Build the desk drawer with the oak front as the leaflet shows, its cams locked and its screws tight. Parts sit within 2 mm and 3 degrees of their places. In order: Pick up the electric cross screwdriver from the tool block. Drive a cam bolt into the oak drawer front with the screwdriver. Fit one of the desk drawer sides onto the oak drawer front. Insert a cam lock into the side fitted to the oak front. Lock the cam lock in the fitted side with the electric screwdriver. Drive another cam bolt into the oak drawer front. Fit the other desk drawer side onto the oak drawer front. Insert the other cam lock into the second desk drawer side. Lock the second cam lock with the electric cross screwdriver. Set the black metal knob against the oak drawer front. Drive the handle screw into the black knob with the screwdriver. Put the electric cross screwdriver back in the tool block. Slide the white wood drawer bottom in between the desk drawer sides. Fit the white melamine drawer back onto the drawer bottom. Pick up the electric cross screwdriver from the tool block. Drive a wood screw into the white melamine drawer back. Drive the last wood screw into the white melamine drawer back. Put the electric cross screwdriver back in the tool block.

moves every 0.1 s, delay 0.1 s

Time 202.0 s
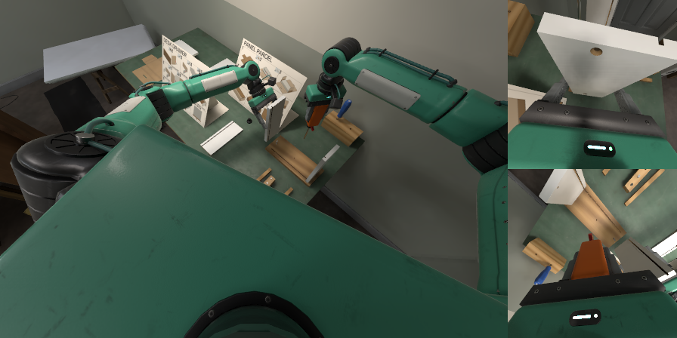C565 R554621361500600500401500484042e614562289 L521649379549572450429500430090e418598352 E528565

hold
L502499498
L508502493e507501502
L514506488e510503501
L514509487500500499500
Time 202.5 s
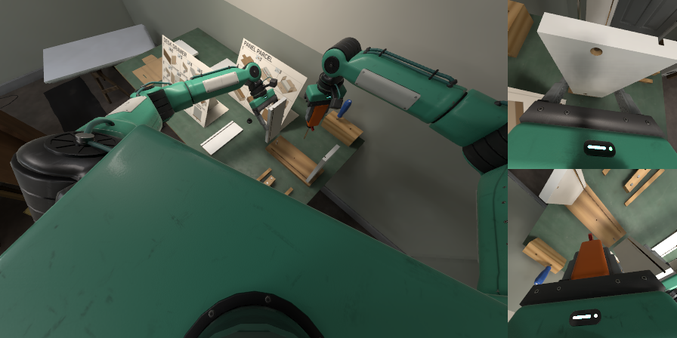C565 R554621361500600500401500484042e614561290 L523651377549571450428500430090e419598352 E528565

L510509490
L505506495
hold
hold
hold
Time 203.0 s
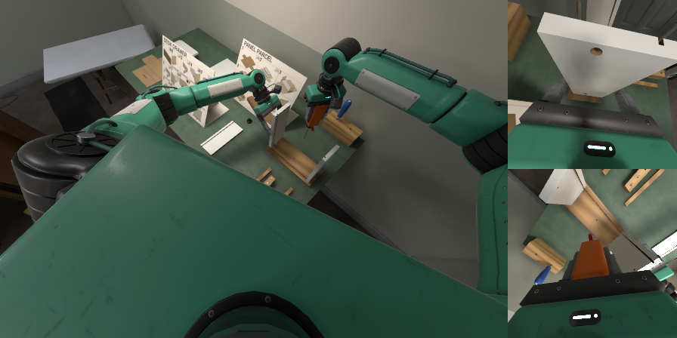C565 R554621361500600500401500484042e614562290 L526654375549571450428500430090e422601351 E528565

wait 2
L500499498500500501500
L500501498
L500502498
L500502498
L500501499
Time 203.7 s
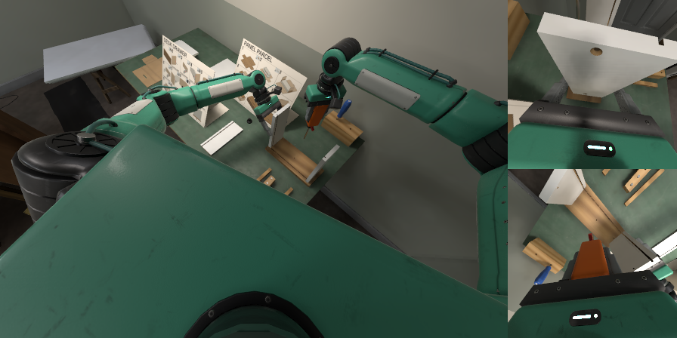C565 R554621361500600500401500484042e614562290 L526655374549571450428500430090e422601351 E528565

L500502499
L500504498
L500505498
L500504499
L500504499
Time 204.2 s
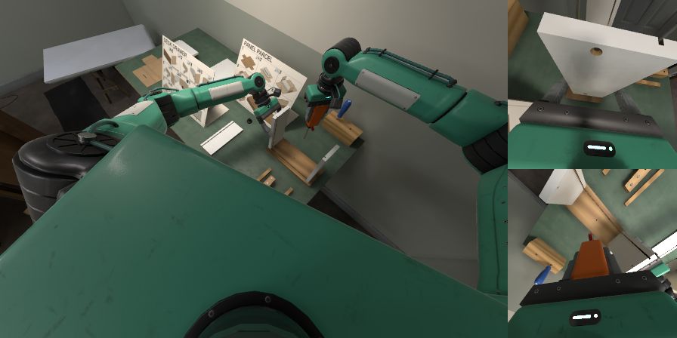C565 R554621361500600500401500484042e614562290 L526658374549571450429500430090e422602351 E528565

L500504499
L500504498
L500503498
L500503499
L500502499
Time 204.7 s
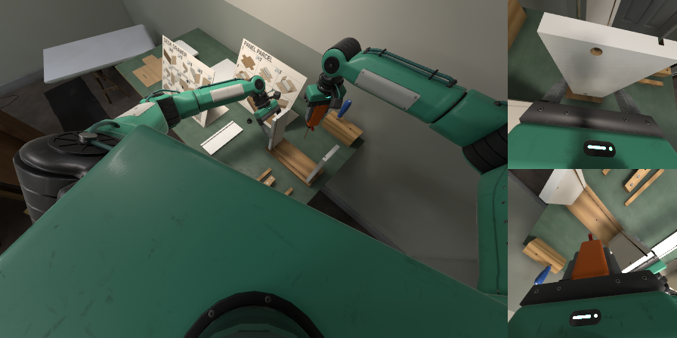C565 R554621361500600500401500484042e614562290 L526661374549571450428500430090e423603350 E528565

L500502499
L500501498
L500498499
hold
hold
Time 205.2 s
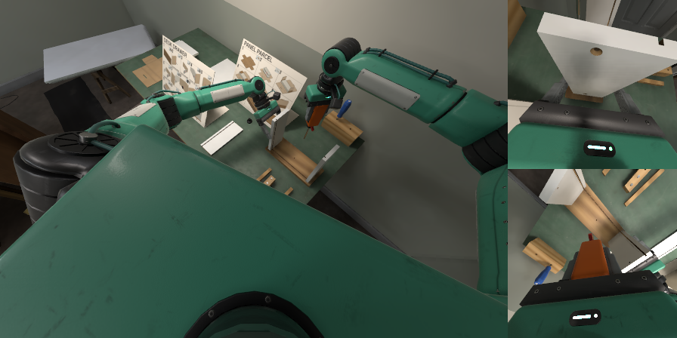C565 R554621361500600500401500484042e614562290 L526662375549571450428500430090e424604350 E528565

hold
L500498498
hold
L500498499500500500516
L500499499
hold
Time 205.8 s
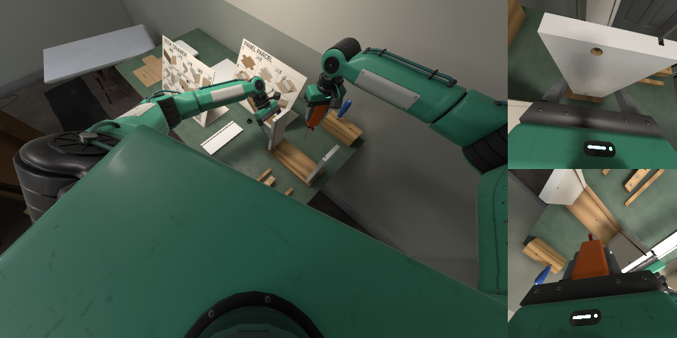C565 R554621361500600500401500484042e614562290 L526662375549571450428500430102e424604350 E528565

L501499497501500500500
L500499498
L494491504
L486478513
L480469519
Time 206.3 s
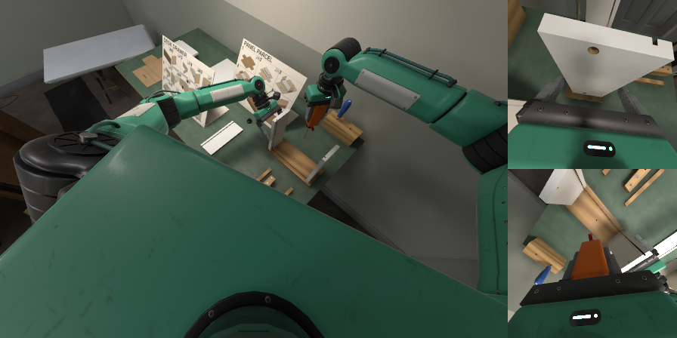C565 R554621361500600500401500484042e614562290 L525661375549572450428500430106e423603350 E528565

L479468521
L485476515
L494489505
hold
hold
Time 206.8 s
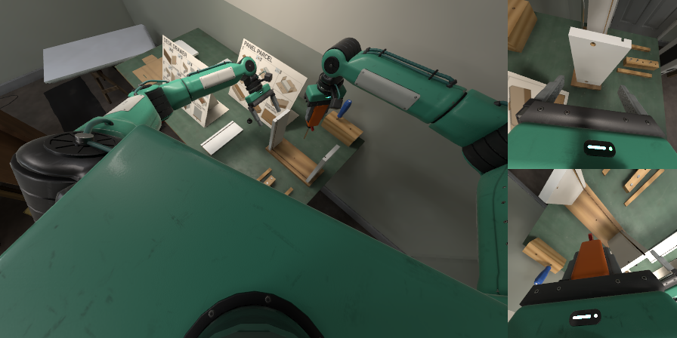C565 R554621361500600500401500484042e615562290 L517648384549571450429500430106e418597352 E528565

hold
hold
R500486498 L500486498
R500472498 L500473498
R500459498 L500461499e497484507
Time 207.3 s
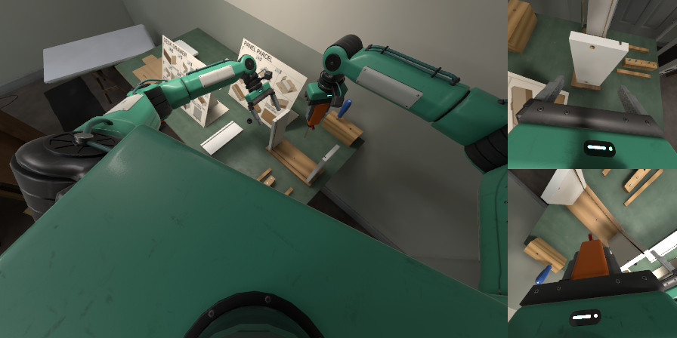C565 R554618361500600500401500484042e614561289 L517645384549571450429500430106e418597352 E528565

R500453498 L500454498500501500500
R500450499 L500450498
R500451499 L501452498
R500460498e496479503 L501460498
R501471498e497483501 L500471498
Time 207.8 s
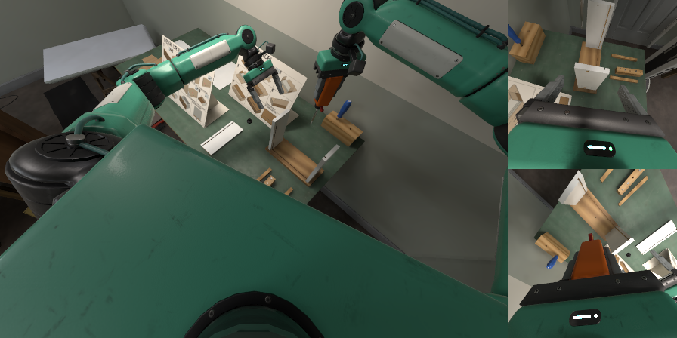C565 R554594361500600500401500483042e615550290 L517621384549571450428500430106e415588356 E528565

R501484498 L500485498e502495504
hold
hold
hold
hold
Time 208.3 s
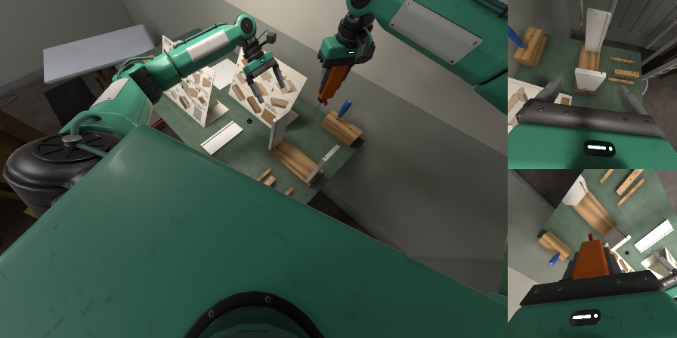C565 R554589361500600500401500483042e614544290 L517616384549571450428500430106e415585357 E528565

hold
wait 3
B496501500
B486505500
R499497497 B472509500
L497496495 B459513500
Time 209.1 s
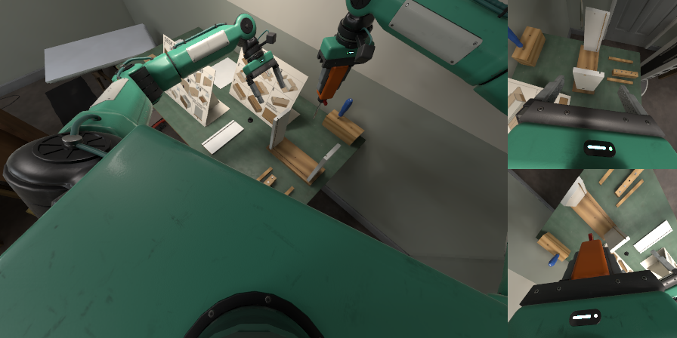C565 R553589360499600499401499484042e614544290 L516617383548571449428499431106e414585356 E528565

B450516500
B446518499
B448517499
B455515500
B465511500
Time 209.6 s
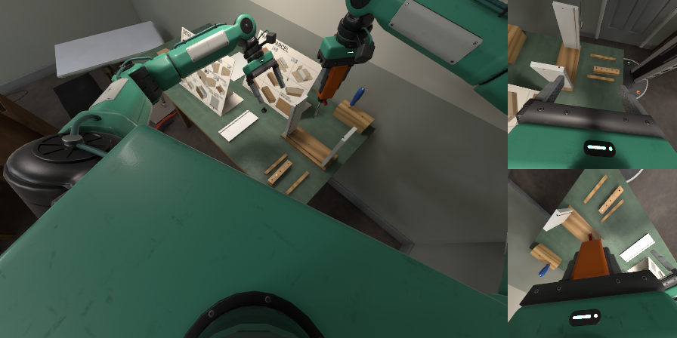C565 R554588361500600500401500483042e615544291 L517616384549571450428501430106e415585358 E528565

B478507500
B492503500
B501504499
L501500500 B504510497
B506516496
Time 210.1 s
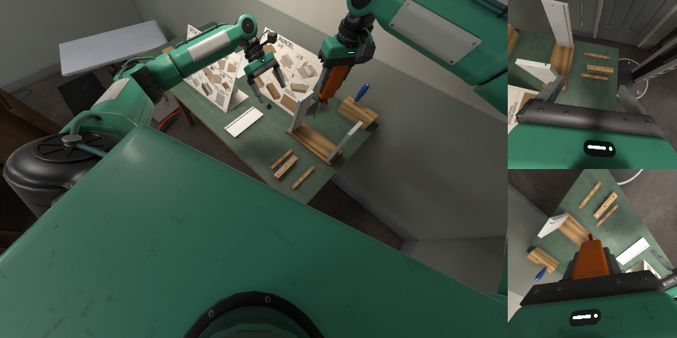C565 R554589362500600500401499484042e614545291 L518616384549571450428500430106e415585357 E528565

B507522495
B509528493
B511533491
B513538490
B514543489
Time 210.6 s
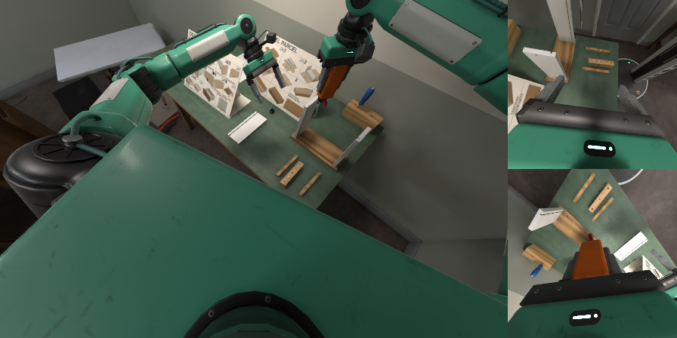C565 R554588361500600500401500483042e616544290 L517616384549571450428500430106e416585356 E528565

B516548487
B518552486
B519556486
B520559485
B521563484
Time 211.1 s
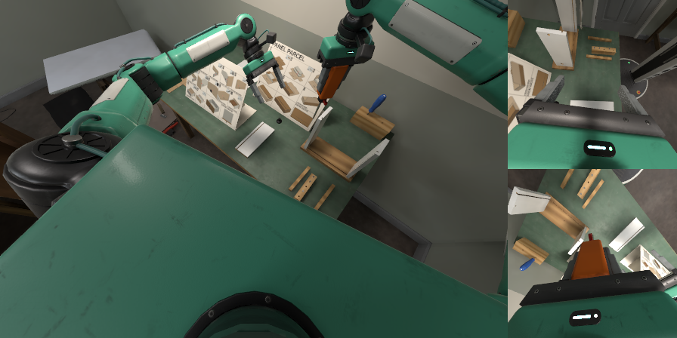C565 R554589361500600500401500483042e616544289 L517616384549571450428500430106e416585354 E528565

B522565483
B522567483
B523569482
B524570482
B524571482
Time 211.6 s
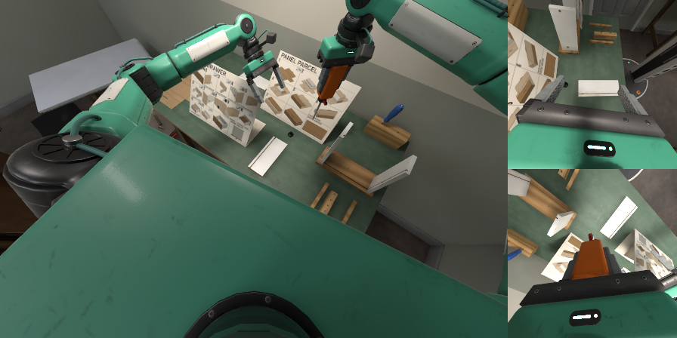C565 R554589361500600500401500483042e614544290 L517616384549571450428500430106e415585357 E528565

B524569482
B524570481
B523569482
B522567483
B522566483
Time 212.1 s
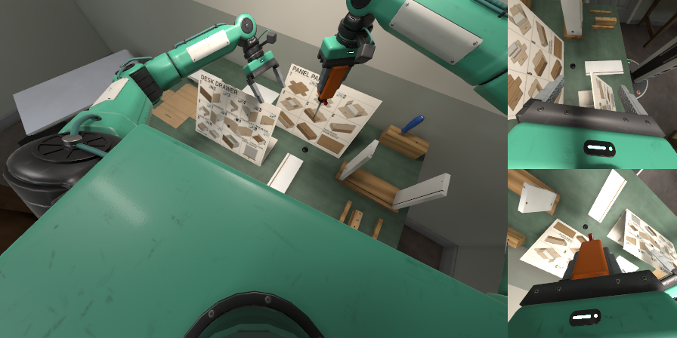C565 R554589361500600500401500483042e617544288 L517616384549571450428500430106e417585353 E528565

B521563484
B520560485
B519556485
B518552486
B517548487
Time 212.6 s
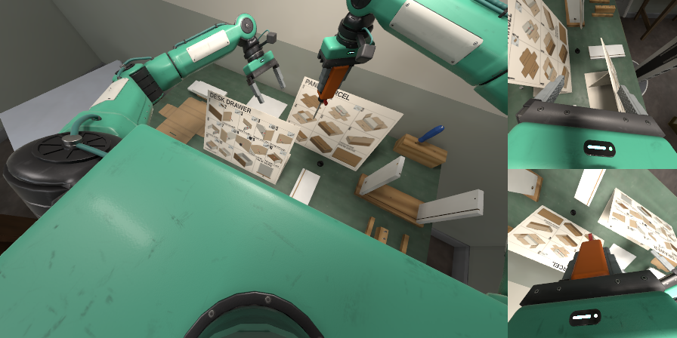C565 R554589361500600500401500483042e617544288 L518616384549571450428500430106e416585354 E528565

B515545488
B513540490
B511534492
B509528493
B508524494
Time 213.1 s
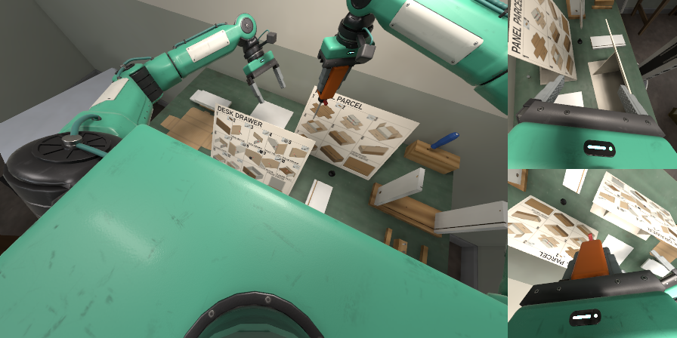C565 R554589360500600500401500483042e616544288 L518616383549571449428500430106e416585355 E528565

B506518495
B504511497
B502505498
B504502500
B512500500
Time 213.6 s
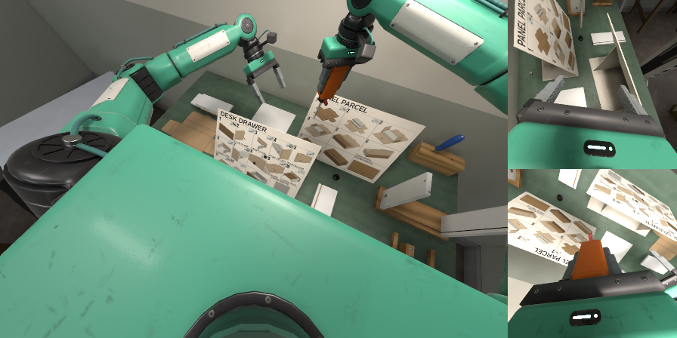C565 R554589360500600500401500483042e615544289 L518616383549571450428500431106e415585356 E528565

B523499500
B532500500
B540500500
B545500500
B547500500
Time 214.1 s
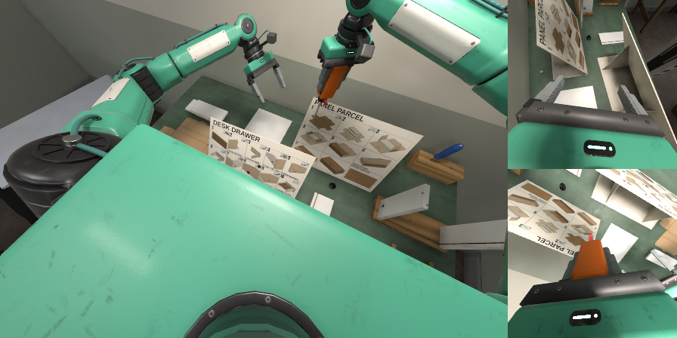C565 R554589362500600500401500484042e613545288 L518616384549571450428500430106e414585355 E528565

B545500500
B541500500
B535500500
B526500500
B515500500
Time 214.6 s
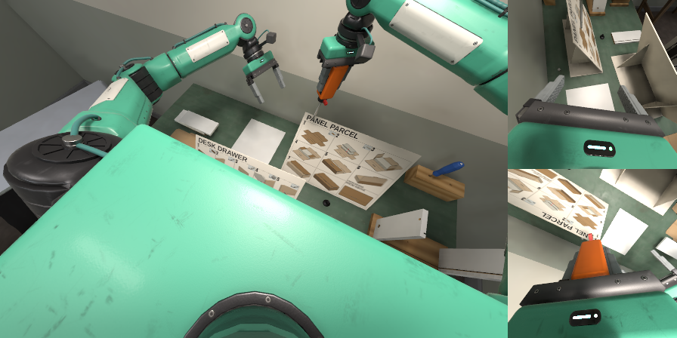C565 R554589360500600500401500483042e613544288 L517616383549571449428500430106e413585355 E528565

hold
hold
hold
hold
hold
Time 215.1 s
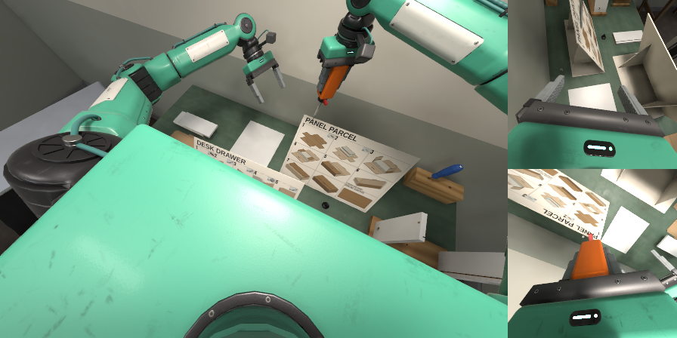C565 R554588361500600500401500483042e615544291 L517615384549571450428500430106e414585357 E528565

hold
hold
hold
hold
hold
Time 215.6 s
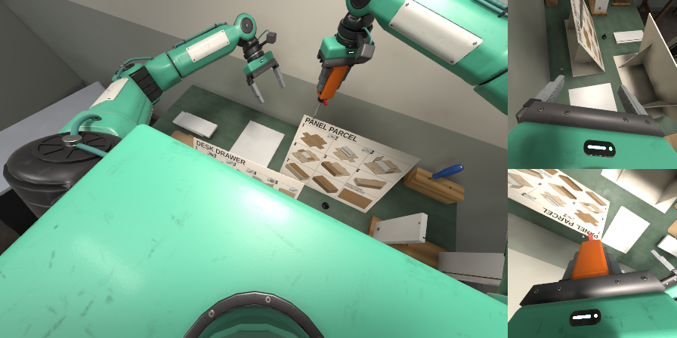C565 R554589361500600500401500483042e614544290 L517616384549571450428500430106e415585357 E528565

L503507500496491505500
L505514500491482511500
L506518500487474515500
L507520501484468518460
L506520501482465518460
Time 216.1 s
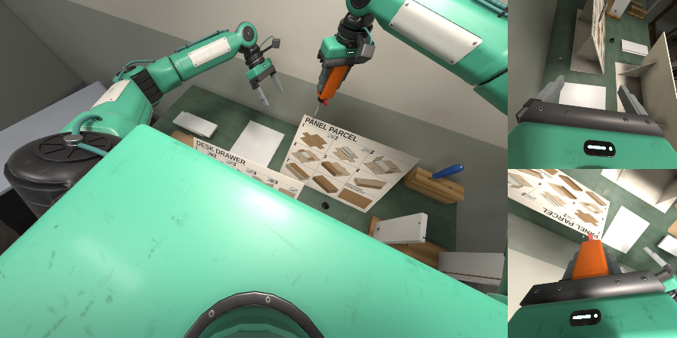C565 R554589361500600500401500483042e614544290 L519622384551573454454478414106e414586356 E528565

L506518501482465517460e500500500
L505516501482465517460
L506514501481464516461
L505515500480464515500
L505515500480464515500
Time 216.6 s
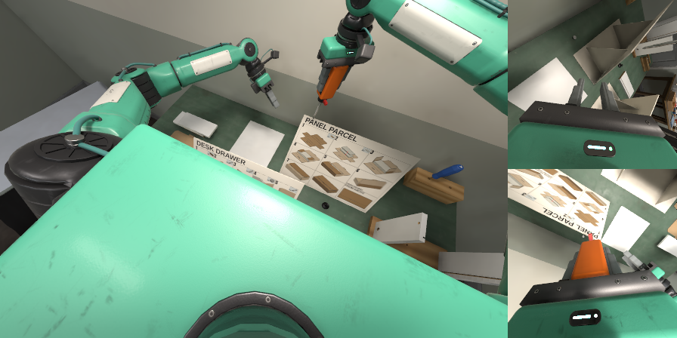C565 R554589361500600500401500483042e614544290 L522632386555575463525443421026e413587355 E528565

L505514501480464514500
L505513501480464513500e501500500
L504513501480464512500e500499500
L504513501479463511500e501501500
L505514501479463509500e501503500
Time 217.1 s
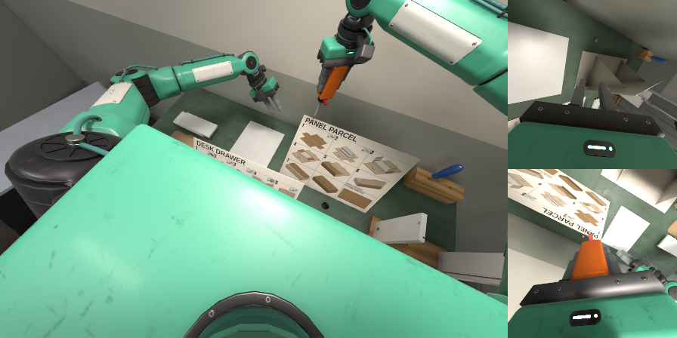C565 R554589361500600500401500483042e614544290 L525641387559577474575436481026e412587355 E528565

L505514501479464509500
L505513501478464508500
L505514501478463507500
L505515501478462506500
L505516500478463506500
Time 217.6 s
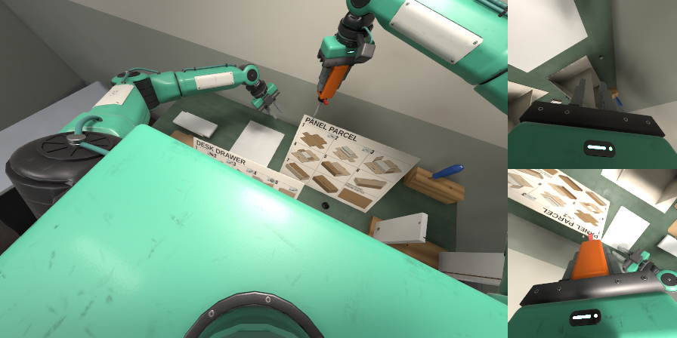C565 R554588361500600500401500483042e614544290 L527649389562577484569456557026e412588354 E528565

L504518500477463505500e505504500
L504520501477464504500e505505499
L503525501479466502500e507510498
L503530500481470501500
L501532500489481501500
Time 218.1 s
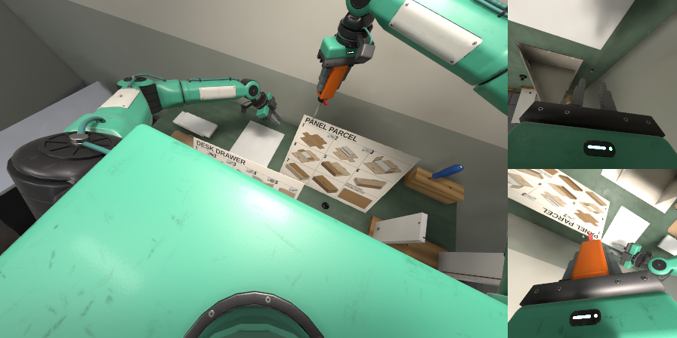C565 R554589361500600500401500483042e614544290 L529659390564577493523490597026e413592353 E528565

L501528499496493501500
L500517498
hold
L500499499
hold
hold
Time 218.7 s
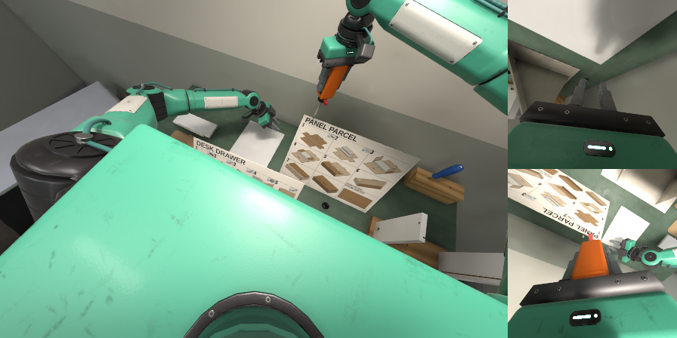C565 R554589361500600500401500483042e614544290 L529671390564577496506500600026e416597352 E528565

Le504490507
Le506481512
L501498499e508478513
Le509478512
Le510479512
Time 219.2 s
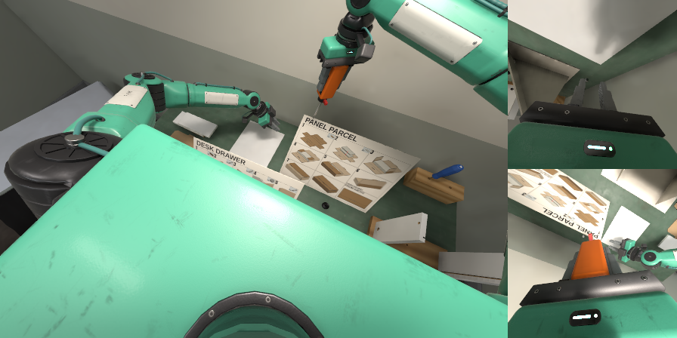C565 R554589361500600500401500483042e614544290 L529672390564577496506500600026e417590355 E528565

L500498498e510480511
L500499497e511481510
Le512482509
hold
Le505497502
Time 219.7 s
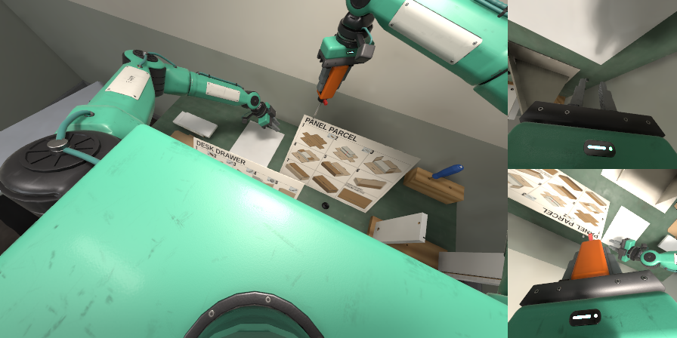C565 R554589361500600500401500483042e614544290 L529671390564577496506500600026e421579361 E528565

hold
hold
hold
L519505500500499501500
L537512503500497501500
